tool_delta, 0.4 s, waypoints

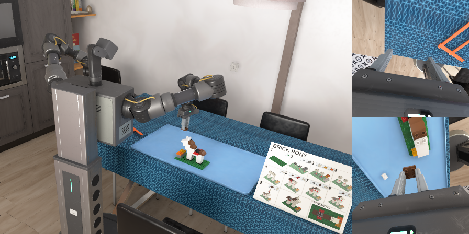R 111 839 1730, 0 100 1, -62 1 -79, 25. L -527 838 2053, 0 100 0, 83 0 -55, 85. Base. Camera 1025, 3 41 91, 100 -7 0

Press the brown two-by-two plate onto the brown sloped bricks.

R562537521499501492489 L500501500500500500500 B500500500
